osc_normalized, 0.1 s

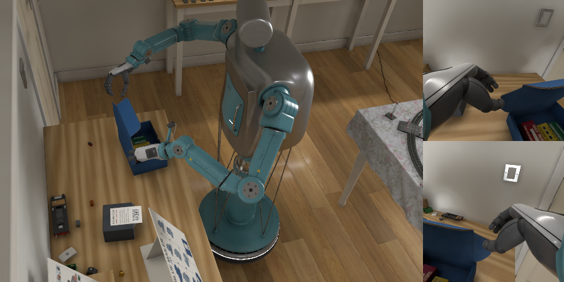R 562 -234 231, 21 60 -77, 97 -3 24, 30, tips 15 24 125, 21 69 126, 4 69 125. L 534 105 209, 17 -68 -71, -98 -20 -4, 30, tips 15 -25 124, 21 -69 125, 4 -69 125. Base. Camera 689 1256 1453, -25 -66 -71, -95 29 7

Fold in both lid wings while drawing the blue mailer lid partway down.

[0.024, -0.039, -0.016, 0.055, 0.086, 0.034, 0.37, 0.000, 0.000, 0.000, 0.000, 0.000, 0.000, 0.000, 0.000, 0.000, 0.000, 0.000, 0.000, 0.000, 0.000, 0.000, 0.37, 0.000, 0.000, 0.000, 0.000, 0.000, 0.000, 0.000, 0.000, 0.000, 0.000, 0.000, 0.000]
